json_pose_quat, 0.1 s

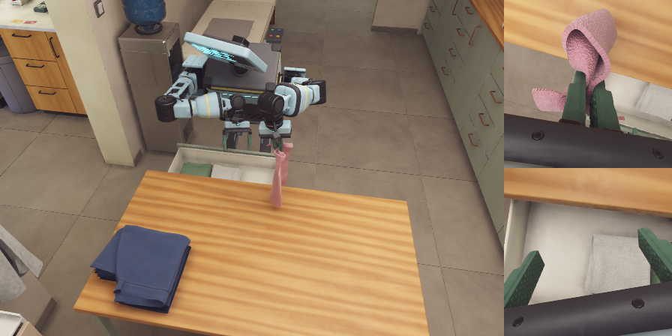R 410 30 919, 53 10 -84, 32 -94 9, 101. L 612 239 1111, 0 18 -98, 0 -98 -18, 6. Base. Camera 1671 326 2033, -71 -13 -69, -17 98 0
{"right": {"position": [0.410, 0.030, 0.919], "rotation": [0.002, -0.944, -0.170, -0.282], "gripper": 0.101}, "left": {"position": [0.612, 0.239, 1.111], "rotation": [0.089, -0.996, -0.001, 0.002], "gripper": 0.006}, "base": [0.000, 0.000, 0.000]}

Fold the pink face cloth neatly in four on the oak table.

{"left": {"position": [0.613, 0.238, 1.108], "rotation": [0.095, -0.995, 0.000, 0.001], "gripper": 0.000}}
